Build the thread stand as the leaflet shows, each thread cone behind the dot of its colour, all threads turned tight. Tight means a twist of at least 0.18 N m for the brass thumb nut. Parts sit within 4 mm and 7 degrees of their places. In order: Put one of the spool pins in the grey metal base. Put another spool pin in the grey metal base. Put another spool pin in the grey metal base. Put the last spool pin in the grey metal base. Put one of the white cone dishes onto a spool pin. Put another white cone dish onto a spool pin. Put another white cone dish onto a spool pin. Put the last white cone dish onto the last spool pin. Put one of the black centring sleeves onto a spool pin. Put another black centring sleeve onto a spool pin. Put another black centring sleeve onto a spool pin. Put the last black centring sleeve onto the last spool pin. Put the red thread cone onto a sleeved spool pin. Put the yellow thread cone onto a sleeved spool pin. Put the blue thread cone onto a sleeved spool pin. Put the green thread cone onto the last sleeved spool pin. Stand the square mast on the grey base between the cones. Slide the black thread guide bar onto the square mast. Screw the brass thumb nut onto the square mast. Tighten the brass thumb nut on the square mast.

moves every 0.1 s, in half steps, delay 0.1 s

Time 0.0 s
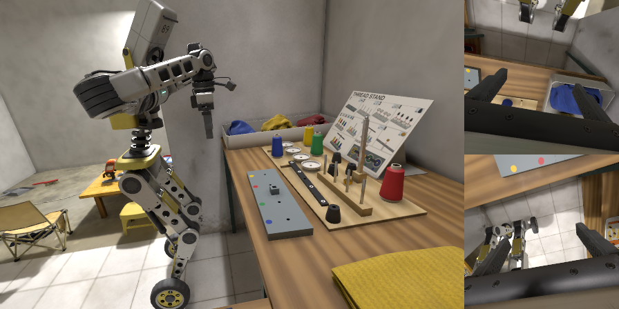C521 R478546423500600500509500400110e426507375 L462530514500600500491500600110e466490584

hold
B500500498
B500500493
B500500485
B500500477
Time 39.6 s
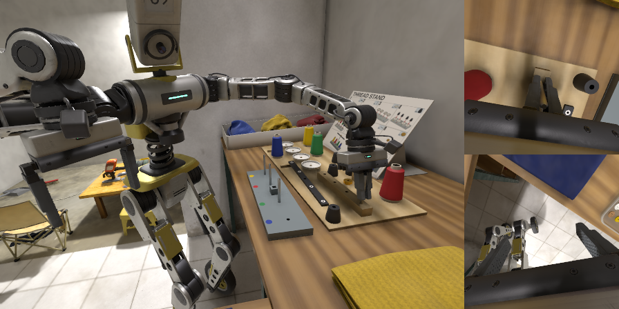C521 R443546325500600500439500421110e372507326 L582586377504597474401500486007e549517454

L500472500
hold
hold
hold
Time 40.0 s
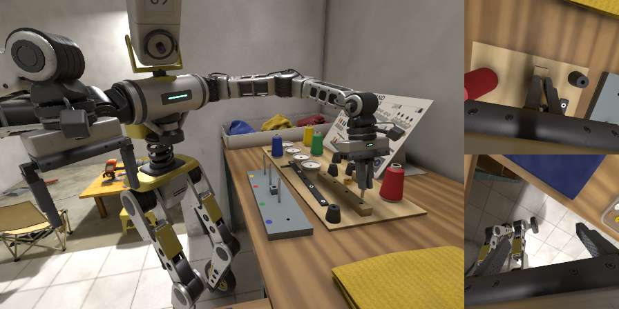C521 R443546325500600500439500421110e372507326 L582581377504597474401500486007e549515455

L474494499
L447488497500502500500e506476518
L422482497
L409478496502502501500
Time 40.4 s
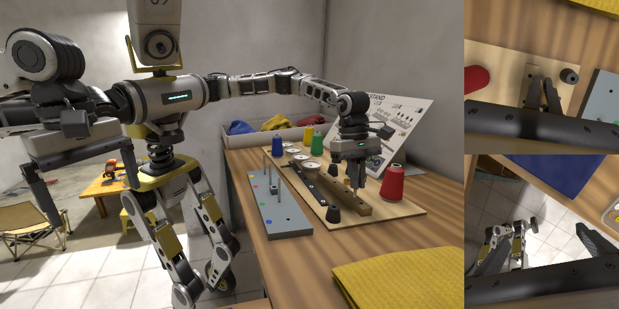C521 R443546325500600500439500421110e372507326 L572579376504597474401500487007e550511458

L402478496502504501500
L400482494
L397494495500502500500
L400508494500504500500
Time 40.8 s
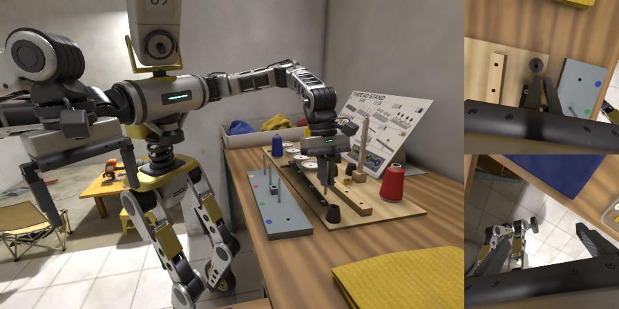C521 R443546325500600500439500421110e372507326 L551575375503597474401500488007e550506460

L405526495
L414542496500502503500
L432546497500502503500
L453538497500502500500
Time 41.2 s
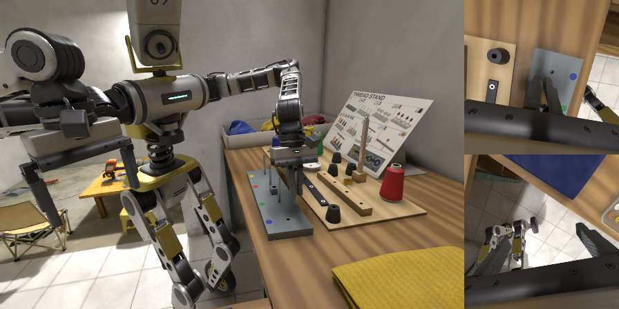C521 R443546325500600500439500421110e372507326 L533583374502597475400500490006e548508455

L474522499500502500500e496504486
L493508499e498496496
L500500500
hold
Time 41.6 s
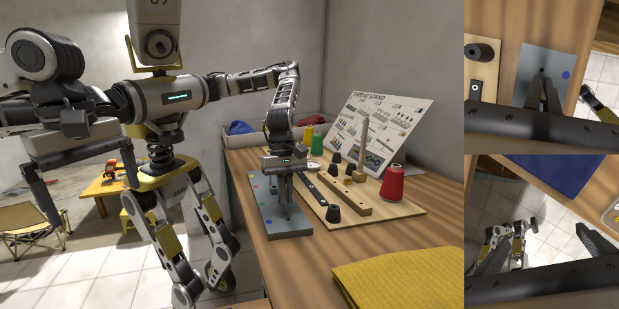C521 R443546325500600500439500421110e372507326 L530586374502597475400500491007e548508453

L500498500
L500488500
L500478500
hold
L500494500
